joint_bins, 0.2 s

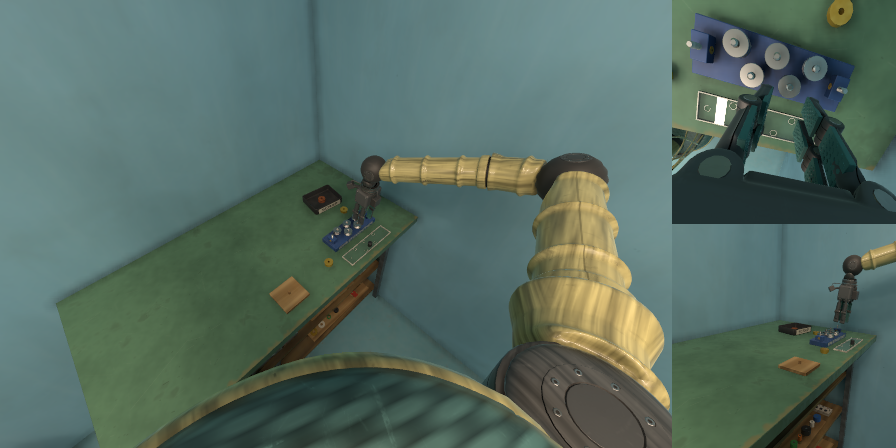R joints 82 60 78 96 82 65 15, 766 -401 111, 11 4 -99, 38 -92 0, 36. Torso joints 846. Base. Camera 125 -31 845, 63 -26 -73, -37 -93 0

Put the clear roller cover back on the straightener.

122 151 133 157 109 103 138 82 128 128 128 128
